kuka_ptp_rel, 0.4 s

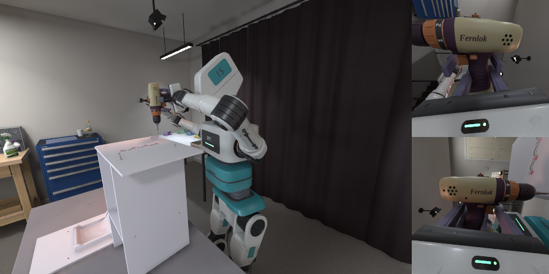R joints 116 70 -80 103 2 66 41, 326 -131 703, -17 99 0, -10 -2 -100, 90. L joints 129 29 -87 113 4 4 47, 296 -179 722, 0 -100 7, 18 7 98, 47. Torso joints 399. Base. Camera 537 785 703, -41 -88 -22, -90 43 -3

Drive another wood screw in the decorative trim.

R: PTP_REL {A1 -0.88, A2 0.58, A3 -0.11, A4 0.80, A5 0.01, A6 -0.14, A7 -0.96}
L: PTP_REL {A1 -0.86, A2 -0.04, A3 0.11, A4 0.76, A5 -0.32, A6 -0.75, A7 -0.49}
L: GRIP(36.9)
